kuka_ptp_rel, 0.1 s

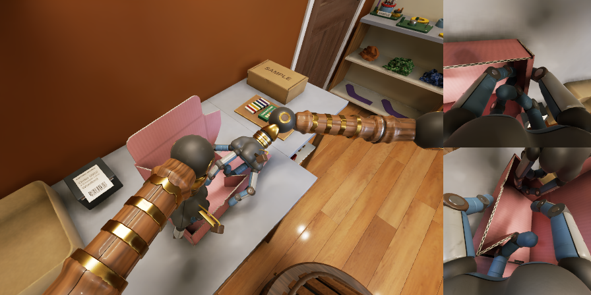R joints 68 36 -101 99 88 -51 27, 612 6 59, 16 88 -45, 98 -19 -1, 194, tips 0 -75 178, 53 0 185, -1 139 161, 26 0 113. L joints 41 67 -107 108 51 -94 30, 612 169 49, 12 25 -96, -74 67 8, 15, tips 0 22 186, 14 -1 179, 0 -13 179, 26 -1 113. Torso joints 405. Base. Camera 379 229 623, 44 -46 -77, -73 -68 -1

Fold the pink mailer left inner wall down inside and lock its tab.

R: GRIP(179.3)
L: GRIP(21.8)
L: SET_thumb({thumb_x 0.0, thumb_y 0.9, thumb_z 0.1})
